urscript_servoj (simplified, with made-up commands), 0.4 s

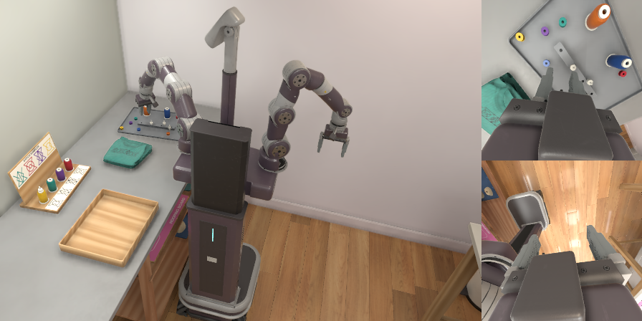R joints 65 1 -1 132 0 48 -65, 170 -427 280, 0 0 -100, 0 -100 0, 94. L joints 48 41 20 74 -1 28 1, 420 589 120, 18 21 -96, 75 -67 -1, 34. Torso joints 697. Base. Camera -1284 -294 1316, 76 14 -63, 24 -97 7
right: servoj([1.1420, 0.0169, -0.0166, 2.3009, -0.0003, 0.8408, -1.1421])
right: rq_move(0)
left: servoj([0.8357, 0.7216, 0.3561, 1.2889, -0.0182, 0.4911, 0.0195])
left: rq_move(163)
set_torso([0.697])
set_base([0.000, 0.000, 0.0000])

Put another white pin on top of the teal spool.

right: servoj([1.1429, 0.0174, -0.0163, 2.3007, -0.0001, 0.8406, -1.1430])
left: servoj([0.7706, 0.8462, 0.3665, 1.2098, 0.0032, 0.4351, -0.0008])
set_base([0.000, 0.000, 0.0001])
